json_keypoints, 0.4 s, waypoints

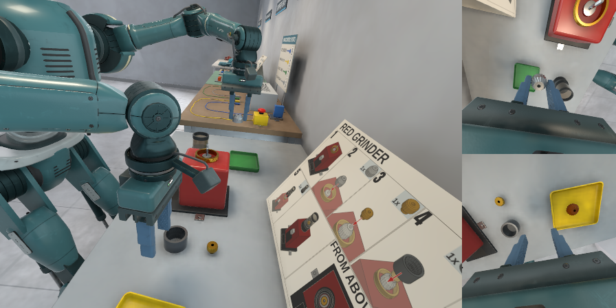R 481 -294 112, 1 0 -100, 4 -100 0, 48. L 536 125 208, 0 0 -100, -99 -12 -1, 31. Base. Camera 624 -562 408, -12 89 -43, 98 19 11
{"right": {"points": [480.5, -294.6, 231.6, 480.1, -260.3, 111.6, 482.5, -328.7, 111.6]}, "left": {"points": [535.4, 125.0, 328.0, 510.7, 122.4, 207.9, 561.3, 128.6, 208.1]}, "base": [0.0, 0.0, 0.000]}

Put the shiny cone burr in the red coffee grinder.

{"right": {"points": [480.7, -295.5, 231.7, 480.3, -260.9, 111.7, 482.8, -329.4, 111.6]}, "left": {"points": [494.7, -5.8, 341.0, 485.7, -7.4, 220.9, 505.6, -4.9, 221.0]}, "base": [-0.1, 0.1, 0.000]}
